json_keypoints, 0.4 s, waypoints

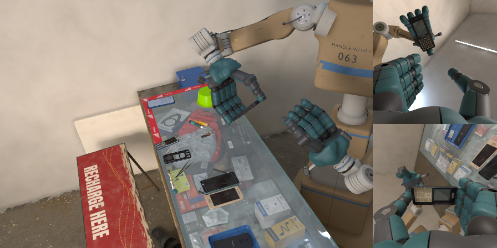R 526 -298 348, 26 70 -67, -11 -66 -74, 118, tips 0 -74 180, 43 70 183, 14 70 183, -14 70 183, -43 70 183. L 560 -123 356, -11 -82 56, 95 7 30, 69, tips 0 49 180, 43 -46 183, 14 -46 183, -14 -46 183, -43 -46 183. Camera 1428 85 1037, -65 -46 -61, -50 86 -12
{"right": {"points": [495.8, -382.5, 427.6, 534.0, -252.5, 398.9, 519.0, -344.1, 296.5], "thumb": [0.0, -73.6, 180.4], "index": [42.7, 70.4, 183.2], "middle": [14.2, 70.5, 183.2], "ring": [-14.2, 70.5, 183.2], "little": [-42.7, 70.4, 183.2]}, "left": {"points": [573.3, -24.5, 289.1, 602.0, -119.8, 369.4, 517.5, -126.1, 343.1], "thumb": [0.0, 48.9, 180.4], "index": [42.7, -45.7, 183.4], "middle": [14.2, -45.7, 183.4], "ring": [-14.2, -45.7, 183.4], "little": [-42.7, -45.7, 183.4]}}

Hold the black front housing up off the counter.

{"right": {"points": [522.4, -330.9, 451.9, 533.6, -198.8, 426.8, 550.7, -275.9, 332.0], "thumb": [0.0, -57.8, 181.6], "index": [42.7, 64.1, 184.1], "middle": [14.2, 64.1, 184.1], "ring": [-14.2, 64.1, 184.1], "little": [-42.7, 64.1, 184.1]}, "left": {"points": [573.6, -24.4, 289.1, 602.5, -119.8, 369.5, 517.3, -126.1, 342.9], "thumb": [0.0, 49.4, 180.5], "index": [42.7, -46.0, 183.4], "middle": [14.2, -46.0, 183.4], "ring": [-14.2, -46.0, 183.4], "little": [-42.7, -46.0, 183.4]}}
